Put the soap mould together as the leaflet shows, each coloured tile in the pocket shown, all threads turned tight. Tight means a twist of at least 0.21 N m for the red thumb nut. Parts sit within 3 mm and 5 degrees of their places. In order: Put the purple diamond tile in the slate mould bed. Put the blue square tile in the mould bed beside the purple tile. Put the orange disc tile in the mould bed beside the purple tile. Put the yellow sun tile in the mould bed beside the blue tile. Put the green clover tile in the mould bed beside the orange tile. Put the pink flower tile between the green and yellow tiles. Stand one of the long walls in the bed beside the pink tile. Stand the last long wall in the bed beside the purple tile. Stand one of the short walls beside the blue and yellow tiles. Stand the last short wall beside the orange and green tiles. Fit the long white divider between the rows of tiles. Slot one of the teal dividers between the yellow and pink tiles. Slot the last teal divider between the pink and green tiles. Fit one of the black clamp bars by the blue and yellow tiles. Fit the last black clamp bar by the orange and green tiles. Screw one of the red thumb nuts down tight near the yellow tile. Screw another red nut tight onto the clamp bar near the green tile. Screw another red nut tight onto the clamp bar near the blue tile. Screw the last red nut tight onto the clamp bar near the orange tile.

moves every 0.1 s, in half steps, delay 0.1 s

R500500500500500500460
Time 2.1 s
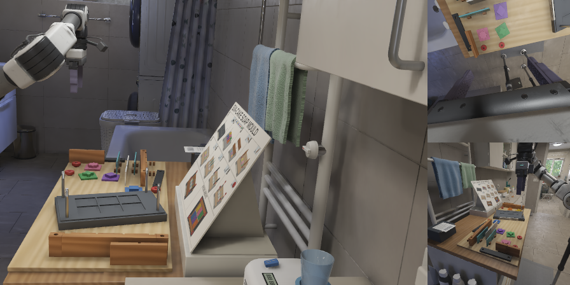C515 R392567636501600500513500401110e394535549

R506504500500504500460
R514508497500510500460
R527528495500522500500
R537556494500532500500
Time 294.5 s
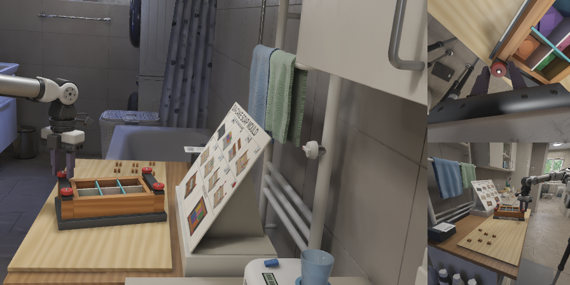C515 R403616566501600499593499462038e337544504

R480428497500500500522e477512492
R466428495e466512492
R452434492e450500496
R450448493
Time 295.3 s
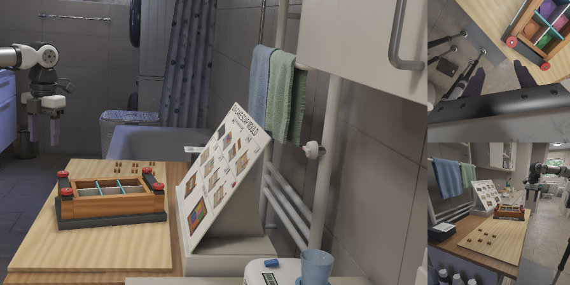C515 R391593564501600500593499462060e323543504

hold
hold
hold
hold
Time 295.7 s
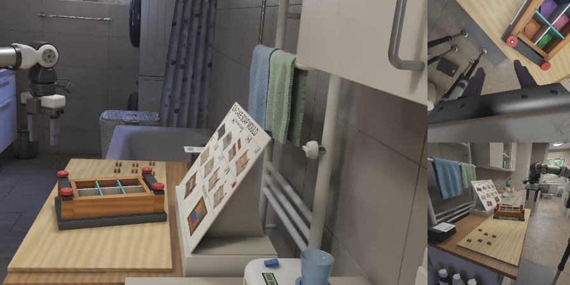C515 R391593564501600500593499462060e323543504

hold
hold
hold
hold
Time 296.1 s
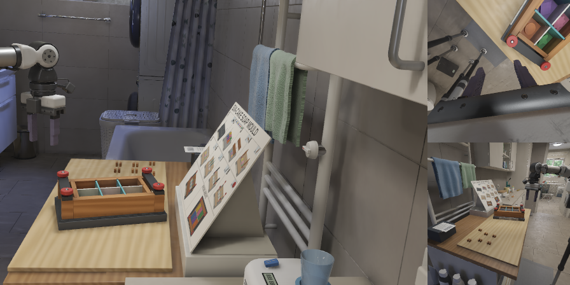C515 R391593564501600500593499462060e323543504

hold
hold
hold
hold
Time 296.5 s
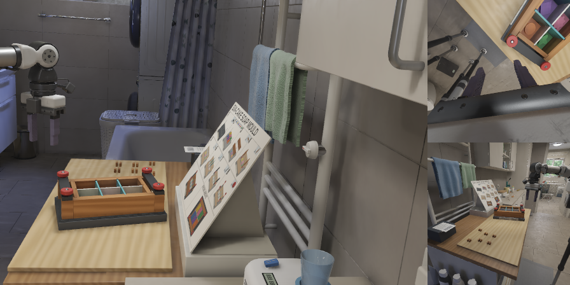C515 R391593564501600500593499462060e323543504

done
